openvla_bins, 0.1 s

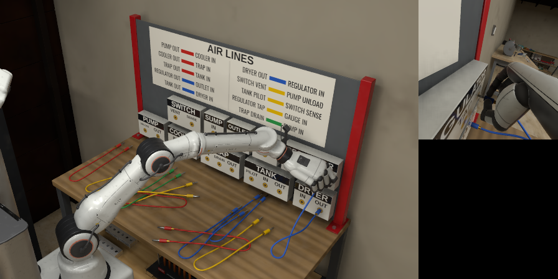R 421 171 1692, 44 65 62, 76 10 -64, 0, tips 24 51 154, 26 80 156, 9 64 89, -14 61 79, -31 59 72. Base. Camera 1251, 0 -85 -53

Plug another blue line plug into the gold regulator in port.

129 127 128 128 128 128 0 128 130 127 129 126 127 128 128 128 128 128 128 128 128 128 128 128 128
